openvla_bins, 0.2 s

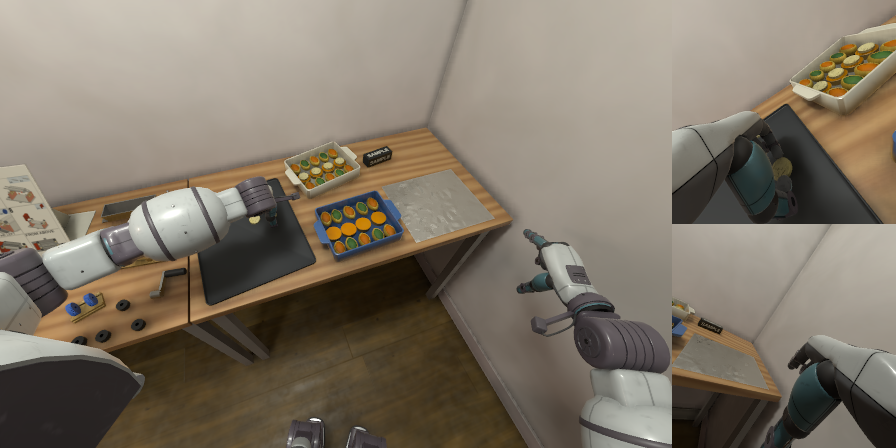R 480 93 656, 9 6 99, 14 -99 4, 86, tips 21 -14 152, 22 130 153, 9 54 93. L -222 -27 891, 0 59 80, 37 75 -55, 16, tips 24 -32 133, 26 -84 135, 9 -54 87. Base. Head 9 53. Camera 1519, 0 -60 -80

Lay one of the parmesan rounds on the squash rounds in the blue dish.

128 128 128 128 128 128 184 128 128 128 128 128 128 128 128 128 132 113 105 128 128 128 29 128 128 128 128 128 128 128 128 127 128 128 128 128 128
